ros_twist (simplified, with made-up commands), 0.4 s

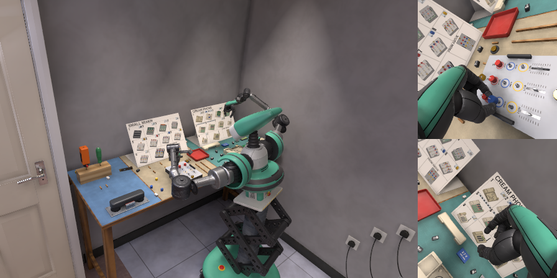R 472 -331 291, 2 1 -100, 98 18 2, 13, tips 15 28 124, 15 67 126, 7 44 74, -10 40 66, -21 39 59. L 481 201 72, 0 0 -100, -60 80 0, 4, tips 15 -33 124, 16 -60 126, 7 -45 62, -11 -43 56, -22 -42 51. Base. Camera -560 1319 1065, 52 -72 -45, -78 -62 8

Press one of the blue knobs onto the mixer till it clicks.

right_twist: {linear: {x: 0.000, y: 0.000, z: 0.000}, angular: {x: 0.00, y: 0.00, z: 0.00}}
right_gripper: {position: 0.013}
right_thumb: {thumb_x: 0.000, thumb_y: 0.000, thumb_z: 0.000}
right_index: {index_x: 0.000, index_y: 0.000, index_z: 0.000}
right_middle: {middle_x: 0.000, middle_y: 0.000, middle_z: 0.000}
right_ring: {ring_x: 0.000, ring_y: 0.000, ring_z: 0.000}
right_little: {little_x: 0.000, little_y: 0.000, little_z: 0.000}
left_twist: {linear: {x: 0.003, y: 0.001, z: -0.016}, angular: {x: 0.00, y: 0.00, z: 0.00}}
left_gripper: {position: 0.000}
left_thumb: {thumb_x: 0.000, thumb_y: 0.000, thumb_z: 0.000}
left_index: {index_x: 0.000, index_y: 0.000, index_z: 0.000}
left_middle: {middle_x: 0.000, middle_y: 0.000, middle_z: 0.000}
left_ring: {ring_x: 0.000, ring_y: 0.000, ring_z: 0.000}
left_little: {little_x: 0.000, little_y: 0.000, little_z: 0.000}
cmd_vel: {linear: {x: 0.000, y: 0.000}, angular: {z: 0.000}}
